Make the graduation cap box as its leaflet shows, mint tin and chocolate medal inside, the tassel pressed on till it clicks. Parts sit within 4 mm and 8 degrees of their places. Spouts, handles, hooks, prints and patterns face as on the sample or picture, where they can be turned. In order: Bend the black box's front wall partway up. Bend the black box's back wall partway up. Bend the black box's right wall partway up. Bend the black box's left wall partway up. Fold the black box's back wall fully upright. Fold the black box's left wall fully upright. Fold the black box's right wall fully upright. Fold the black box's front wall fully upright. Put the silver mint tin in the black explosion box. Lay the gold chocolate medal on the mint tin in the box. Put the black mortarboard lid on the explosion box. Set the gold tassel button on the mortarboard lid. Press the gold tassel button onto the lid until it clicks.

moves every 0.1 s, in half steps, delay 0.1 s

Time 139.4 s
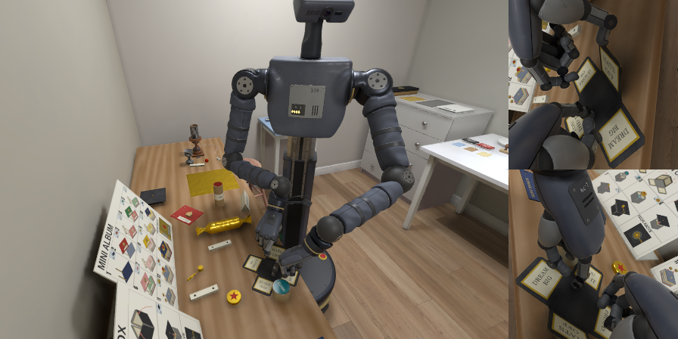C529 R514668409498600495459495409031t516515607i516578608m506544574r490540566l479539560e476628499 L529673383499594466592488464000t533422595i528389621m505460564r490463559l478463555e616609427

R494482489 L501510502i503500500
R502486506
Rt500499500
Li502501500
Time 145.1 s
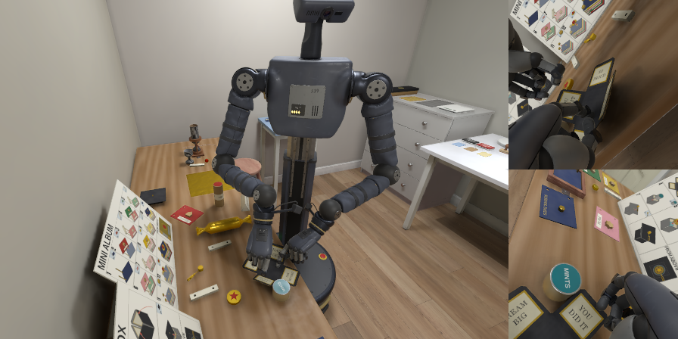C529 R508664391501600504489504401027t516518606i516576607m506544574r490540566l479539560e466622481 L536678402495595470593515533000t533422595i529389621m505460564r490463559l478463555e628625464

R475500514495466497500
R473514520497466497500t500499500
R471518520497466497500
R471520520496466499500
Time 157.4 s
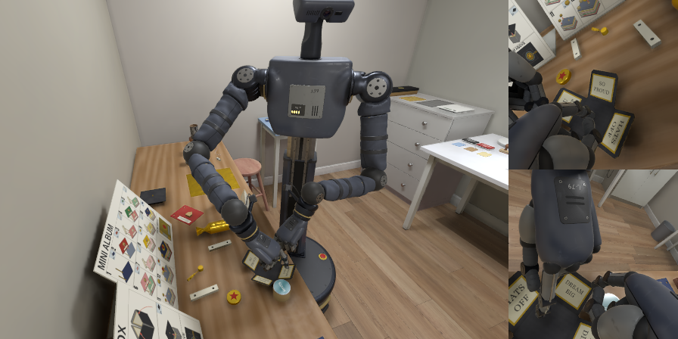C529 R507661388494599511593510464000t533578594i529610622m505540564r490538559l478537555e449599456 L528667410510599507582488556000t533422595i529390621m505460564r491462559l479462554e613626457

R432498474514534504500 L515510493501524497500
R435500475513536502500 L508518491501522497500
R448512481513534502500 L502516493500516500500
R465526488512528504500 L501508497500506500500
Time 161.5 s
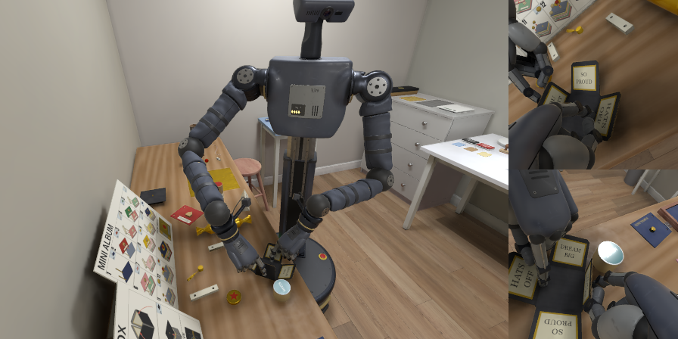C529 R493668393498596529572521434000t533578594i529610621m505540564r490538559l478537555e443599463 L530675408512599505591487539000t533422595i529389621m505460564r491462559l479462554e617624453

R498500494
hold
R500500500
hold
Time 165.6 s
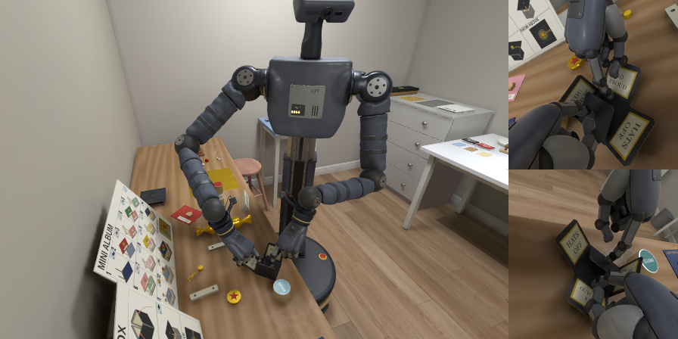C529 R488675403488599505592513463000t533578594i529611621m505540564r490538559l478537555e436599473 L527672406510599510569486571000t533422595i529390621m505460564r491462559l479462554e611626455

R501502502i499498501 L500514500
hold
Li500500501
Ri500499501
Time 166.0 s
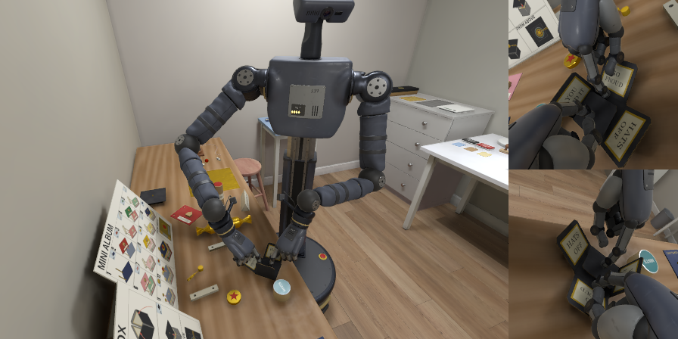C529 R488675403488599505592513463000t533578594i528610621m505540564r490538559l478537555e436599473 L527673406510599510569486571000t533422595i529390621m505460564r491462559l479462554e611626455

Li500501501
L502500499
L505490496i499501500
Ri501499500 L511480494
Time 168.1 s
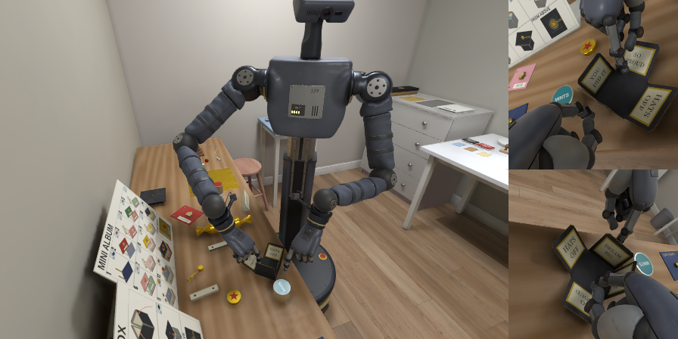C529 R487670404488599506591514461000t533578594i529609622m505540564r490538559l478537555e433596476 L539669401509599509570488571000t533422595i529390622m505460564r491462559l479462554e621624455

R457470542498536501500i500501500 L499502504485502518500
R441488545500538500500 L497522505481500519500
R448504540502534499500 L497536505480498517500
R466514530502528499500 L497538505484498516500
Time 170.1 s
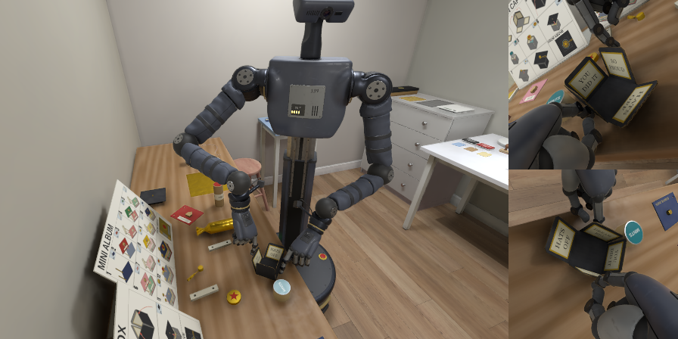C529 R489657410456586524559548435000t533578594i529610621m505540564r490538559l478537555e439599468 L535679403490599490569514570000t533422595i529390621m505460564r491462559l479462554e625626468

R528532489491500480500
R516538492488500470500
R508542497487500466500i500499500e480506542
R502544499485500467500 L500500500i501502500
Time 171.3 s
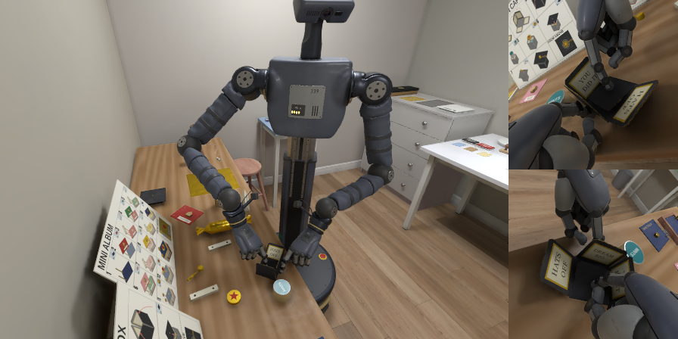C529 R496673407490599509570513430000t533578594i529610622m505540564r490538559l478537555e436602480 L535679403490599490570514570000t533422595i529390621m505460564r491462559l479462554e625627468

Ri499500500
R498498501i499501499
R494490502i499500500
R489480504
R482478508i500499500
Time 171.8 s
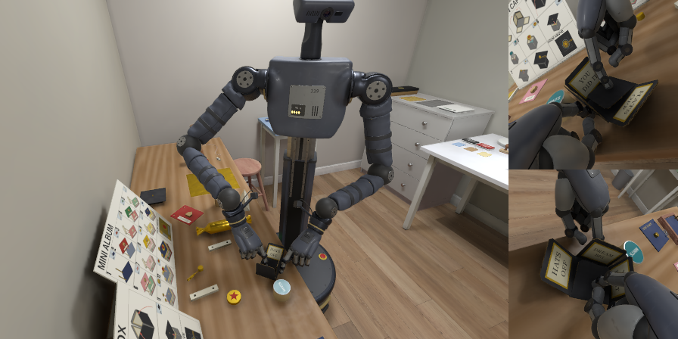C529 R495673408490599509570513430000t533578594i529611621m505540564r490538559l478537555e436602480 L535679403490599490570514570000t533422595i529390621m505460564r491462559l479462554e625627468

R474482511
R469490514
R469496514
R470502512
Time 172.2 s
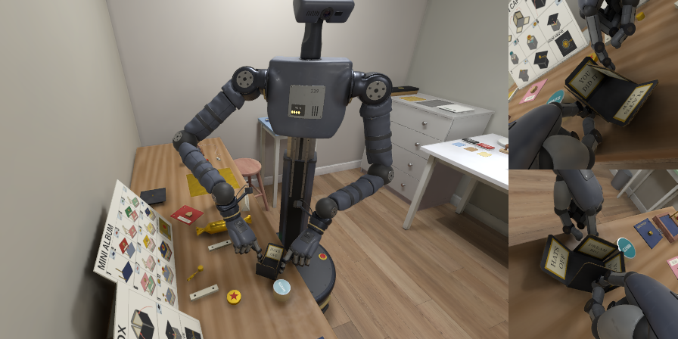C529 R490669410490599509570513430000t533578594i528610621m505540564r490538559l478537555e431598483 L535679403490599490570514570000t533422595i529390621m505460564r491462559l479462554e625627468

R472504511 Li499501501
R484504508
R494502502
Li500501500
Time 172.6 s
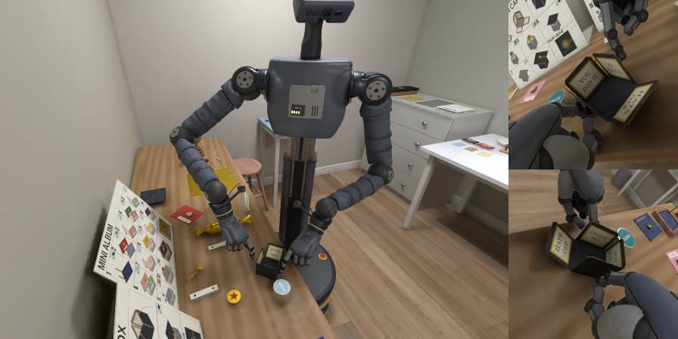C529 R484669412490599509570513430000t533578594i528610621m505540564r490538559l478537555e429596487 L535679403490599490570514570000t533422595i529390622m505460564r491462559l479462554e625627468

Li500499500
hold
L502496499
L504490499i500502500
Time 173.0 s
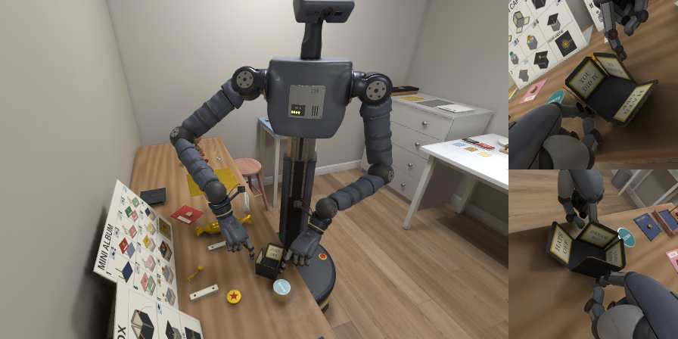C529 R484669412490599509570514430000t533578594i528610621m505540564r490538559l478537555e429596487 L535679403490599490570514570000t533422595i529389622m505460564r491462559l479462554e625627468

L509484495i500501500
R499496498500498500500 L513478494
R498486494499492496500 L511458496502502499500
R494474487500486494500 L510434499506504500500
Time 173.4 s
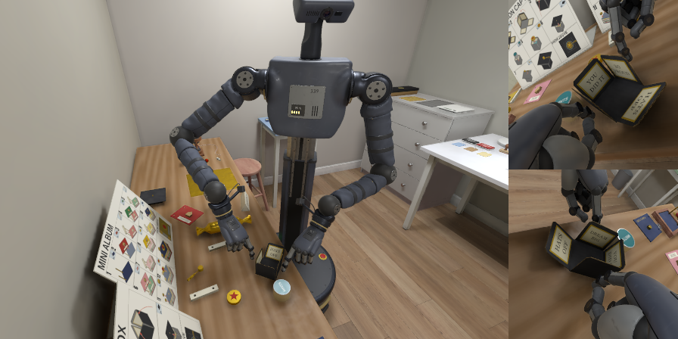C529 R484668412491599509572512432000t533578594i528610621m505540564r490538559l478537555e428595486 L538673402490599491570513570000t533422595i529390622m505460564r491462559l479462554e628625466

R491466478499482492500 L512414498508504499500
R491464472497478491500 L513404502510500499500
R493468465495476491500 L511400507514490498500e500490468
R496474457495478491500 L506400513516482497500
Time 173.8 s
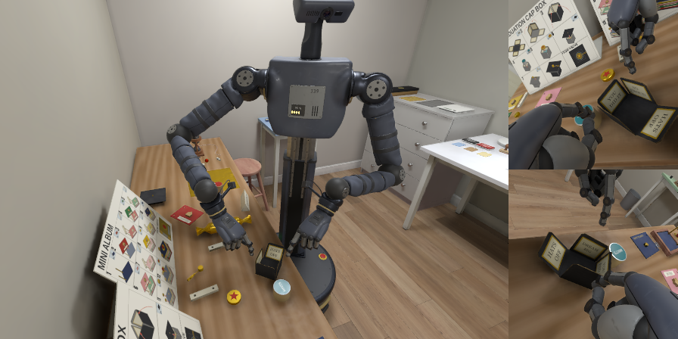C529 R483661407496600506581507442000t533578594i528610621m505540564r490538559l478537555e427592483 L540655403491600497570509571000t533422595i529390622m505460564r491462559l479462554e631623461

R503482451495478491500 L505398515516478497500
R508492447493478492500 L500400519515476495500
R512500446491478492500 L489410531515476493500
R514506447489478493500 L476430544513474494500
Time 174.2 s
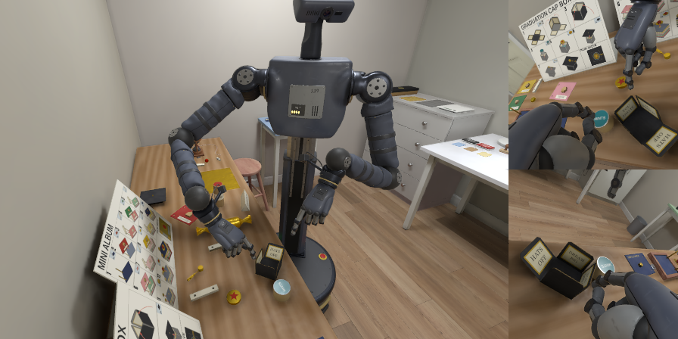C529 R484658394502600501591498459000t533578594i528610621m505540564r490538559l478537555e433594472 L540631409493599508556497583000t533422595i529390622m505460564r491462559l479462554e620624453

R515510449488478496500 L464480558510474492500e439506493
R513514451488478496500 L456530565508472493500e468502494
R515518457486480496500 L460564564506470494500e484506508
R518524467486480496500 L471580558506470492500e482514535
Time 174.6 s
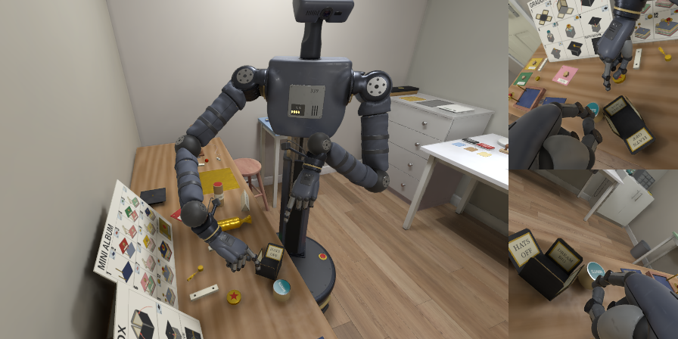C529 R488662383507599492596491475000t533578594i528610621m505540564r490538559l478537555e441598463 L532635422496599513536489593000t533422595i529390622m505460564r491462559l479462554e612625453

R515528487484480497500 L476586554504470492500e480518555
R509532503485480499500 L478586549502470493500e479518557
R506534511485480499500 L481584544502470493500e478514556
R503532509485482499500 L482580540500472494500e476510550
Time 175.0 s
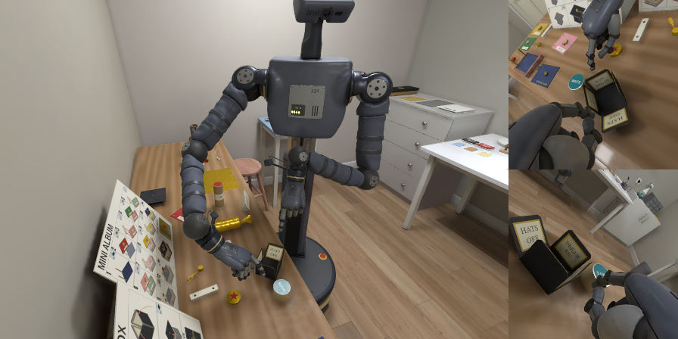C529 R490667381511598484599488489000t533578594i528610621m505540564r490538559l478537555e446600461 L528651432498599515516486598000t533422595i529390622m505460564r491462559l479462554e608628462

R504532505483482499500 L486570528498478494500
R505532503485484501500 L491558518499484496500
R504530507492490501500 L494544506499492498500
R506524511 L497532497
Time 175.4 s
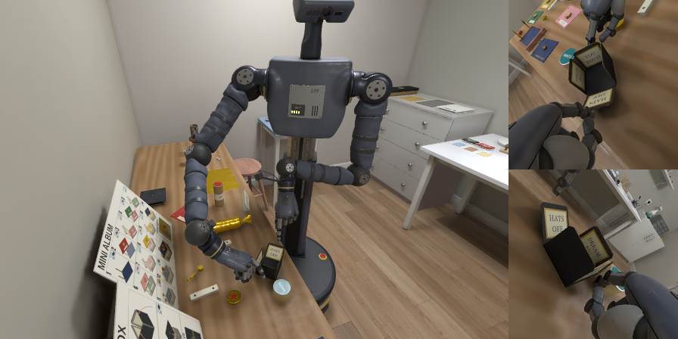C529 R491675382514596474599487504000t533578594i528610621m505540564r490538559l478537555e449604462 L525667437500599514500486599000t533422595i529390622m505460564r491462559l479462554e603630471

R505518509 L494518487
R502514506 L492506482502500499500
L490486476515498495500
R500502500 L491466472528498489500e453492461
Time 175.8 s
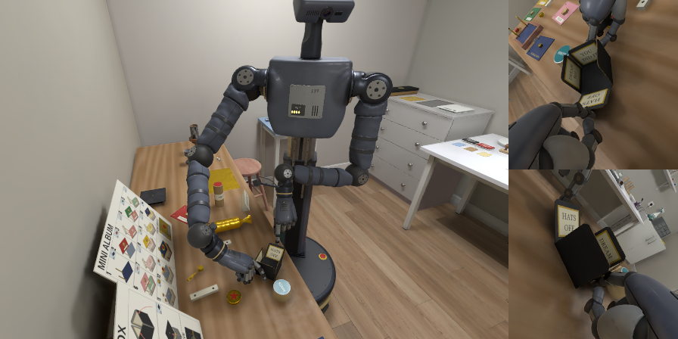C529 R492678384514596474599487504000t533578594i528610621m505540564r490538559l478537555e450605463 L524669434501599516499484599000t533422595i529390622m505460564r491462559l479462554e602629470

L487458466531500486500i500499499e446484440
L486458463534502487500e447476427
Ri501500501 L482462458534500487500e450466418
L480472452530500488500i501499499e453458414
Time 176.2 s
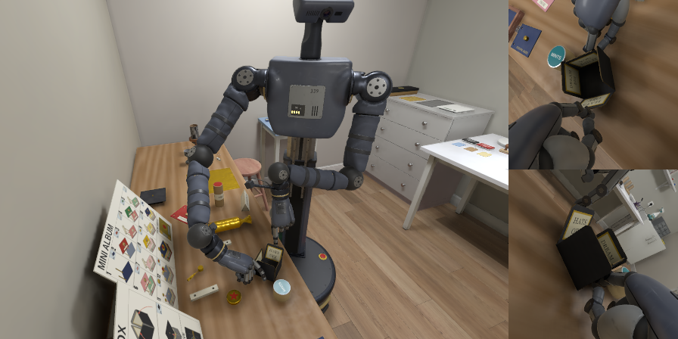C529 R492678384514596474599487504000t533578594i528610621m505540564r490538559l478537555e450605463 L521659427511590542496458591000t533422595i528391621m505460564r491462559l479462554e589624454

L481492454e476464432
Ri501501500 L484514459494500502500e500478456
Ri500499500 L490532470478500509500e522494476
L494540483471500514500i500499500e535506497
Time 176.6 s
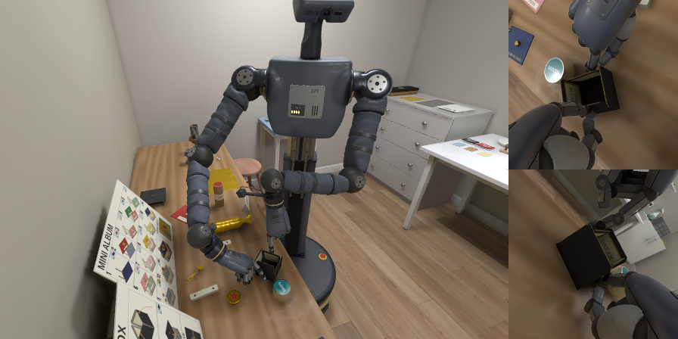C529 R492678384514596474599486504000t533578594i529610622m505540564r490538559l478537555e450605463 L517661418512590542496458591000t533422595i529390621m505460564r491462559l479462554e588619443

L497542492467500515500
Ri501501499 L499542498466500513500i500501501
L501540502472500511500i500500501
L501534504478500509500
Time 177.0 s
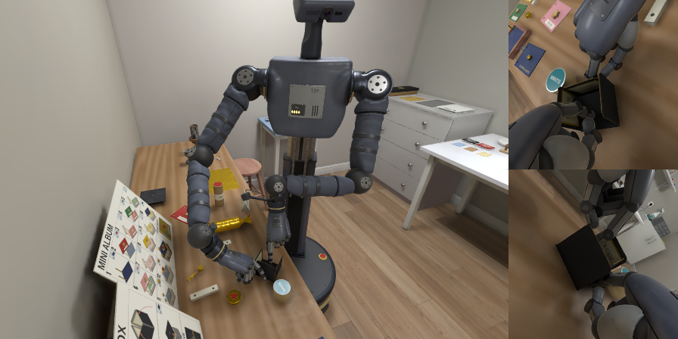C529 R492678384514596474599487504000t533578594i529610621m505540564r490538559l478537555e450605463 L516670416504598522499478598000t533422595i529390621m505460564r491462559l479462554e593621445

L501520502487500506500
Li500498499
L500500500
hold
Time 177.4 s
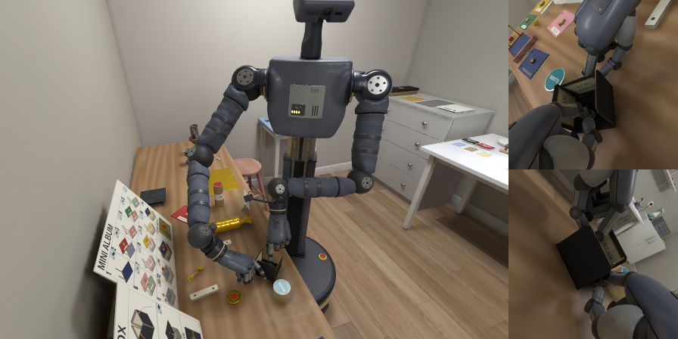C529 R492678384514596474599487504000t533578594i529610621m505540564r490538559l478537555e450605463 L516673416500599514499486599000t533422595i529389621m505460564r491462559l479462554e596623448

hold
L501498502i499500500
L504490505i499501500
L505480509
L508478518i500502500
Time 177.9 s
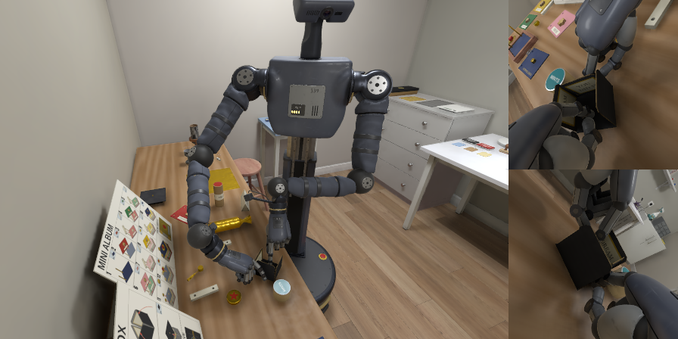C529 R492678384514596474599487504000t533578594i529610621m505540564r490538559l478537555e450605463 L517672417500599514499486599000t533422595i528389621m505460564r491462559l479462554e597623448

Ri500500501 L511482526
Ri500499501 L513490532
L513496534
Ri500499500 L514502531e516506510
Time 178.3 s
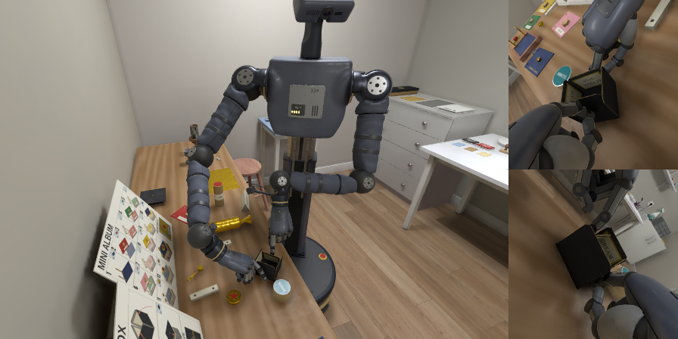C529 R492678384514596474599487504000t533578594i529611622m505540564r490538559l478537555e450605463 L519669422500599514499486599000t533422595i528390621m505460564r491462559l479462554e599624450

Ri500501500 L511506528e513504506
Ri500500499 L508504516
hold
hold
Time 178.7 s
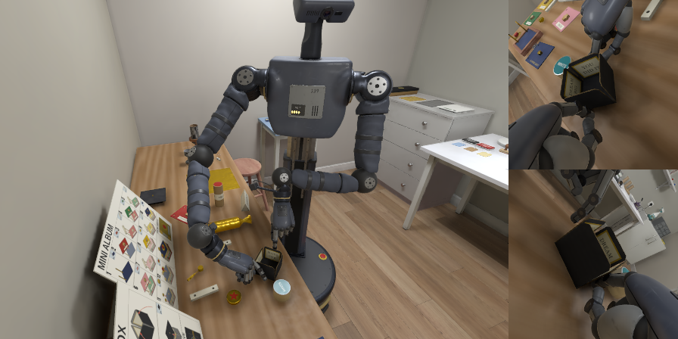C529 R492678384514596474599487504000t533578594i529610621m505540564r490538559l478537555e450605463 L521669427500599514499486599000t533422595i528390621m505460564r491462559l479462554e602625452

hold
R499494498i500500501
R499488496i500499501
R497484491i500499501
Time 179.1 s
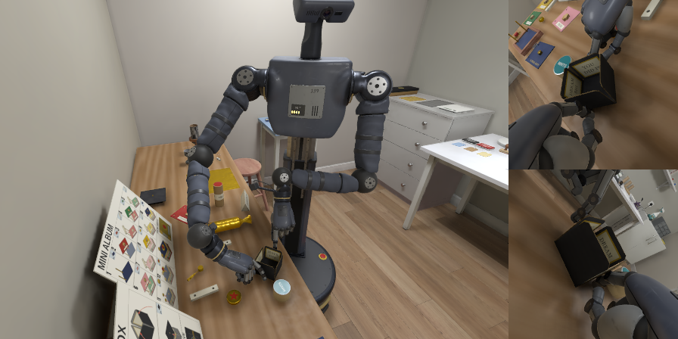C529 R492678383514596474599487504000t533578594i529611621m505540564r490538559l478537555e450605463 L521669427500599514499486599000t533422595i528390621m505460564r491462559l479462554e602625452

R496478489
R497468492
R499458498
R500444500e470478506
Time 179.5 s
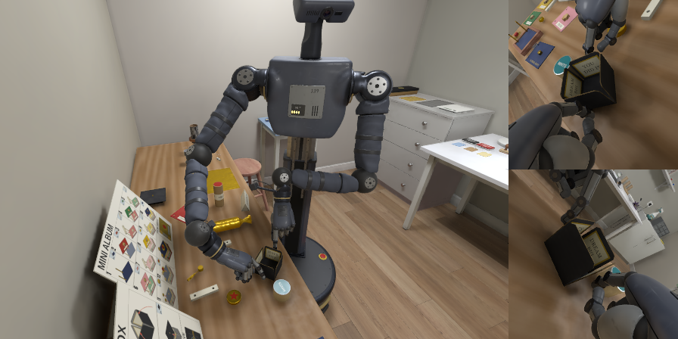C529 R491672382514596474599487504000t533578594i529609622m505540564r490538559l478537555e447603463 L521669427500599514499486599000t533422595i528390621m505460564r491462559l479462554e602625452

R498436501e468474504
R501438502e472478505
R503446501
R500468500
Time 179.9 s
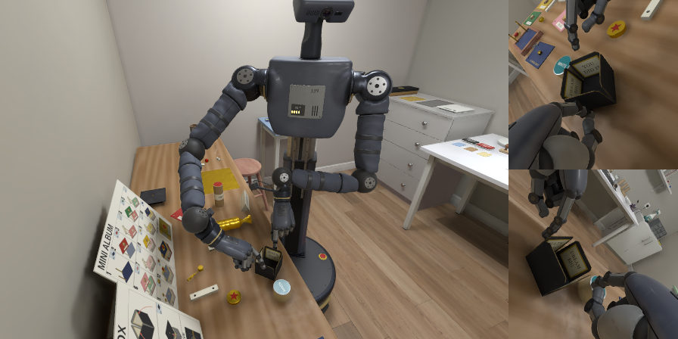C529 R491660382514596474599487504000t533578594i529609622m505540564r490538559l478537555e442599464 L521669427500599514499486599000t533422595i528390621m505460564r491462559l479462554e602625452

hold
hold
hold
Rt500494508i498500500
Rt496470526i493499501m500501503r500500501
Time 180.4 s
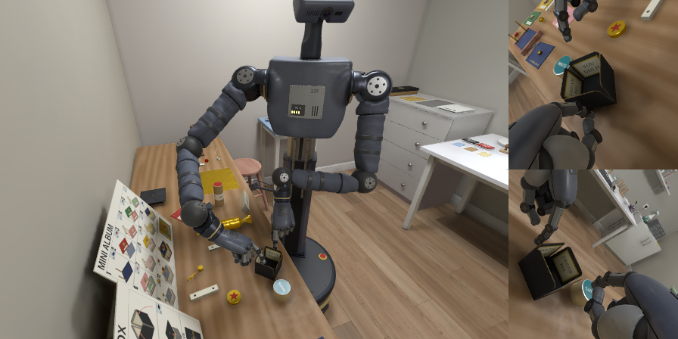C529 R491656382514596474599487504000t533578594i529609622m505540564r490538559l478537555e441597464 L521669427500599514499486599000t533422595i528390621m505460564r491462559l479462554e602625452

Rt491441532i491497502m501501505r500501503l500500501
Rt487431522i491496502m501503508r500500503l501501503
Rt487444506i493497501m501502506r500502505
Rt490463496m500502505r500501504l501500502
